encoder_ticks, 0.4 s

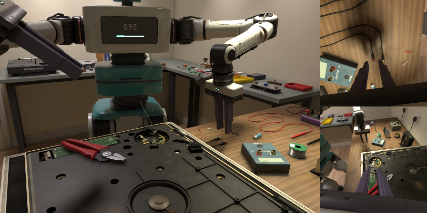R joints 84 31 -49 50 -66 107 -59, 552 -157 319, -19 75 -64, 98 9 -18, 20. L joints 101 60 -114 123 -96 84 -11, 358 297 68, -5 16 -99, -96 -28 0, 30. Torso joints 338. Base. Camera 1041 -98 401, -92 22 -32, 23 97 1
3008,2396,1487,2618,1292,3271,1379,20,3192,2735,746,3448,957,3001,1918,30,338,0,0,2048

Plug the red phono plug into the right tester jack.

3009,2395,1487,2617,1292,3271,1378,20,3174,2725,739,3441,939,2991,1928,20,338,0,0,2048
